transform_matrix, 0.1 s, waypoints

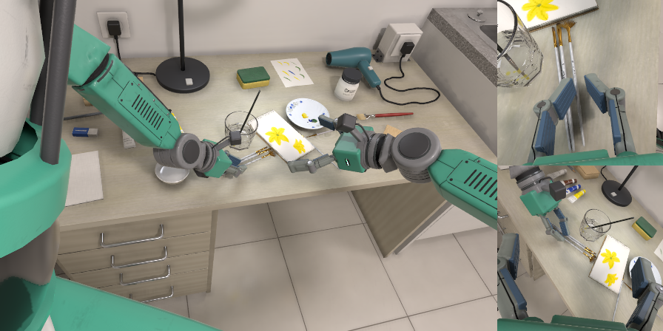R 552 -199 201, 33 80 -50, 94 -29 15, 116. L 584 -65 27, 55 -50 -67, -67 -74 0, 15. Camera 52 -146 704, 62 6 -78, 25 -96 12
right matrix: 0.023 0.945 0.328 0.552 0.522 -0.291 0.802 -0.199 0.852 0.153 -0.500 0.201; gripper: 0.116
left matrix: 0.498 -0.672 0.548 0.584 -0.448 -0.740 -0.501 -0.065 0.742 0.004 -0.670 0.027; gripper: 0.015

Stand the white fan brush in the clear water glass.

right matrix: 0.016 0.943 0.333 0.552 0.523 -0.292 0.801 -0.199 0.852 0.161 -0.498 0.201
left matrix: 0.490 -0.677 0.549 0.585 -0.451 -0.736 -0.506 -0.066 0.746 0.000 -0.666 0.021
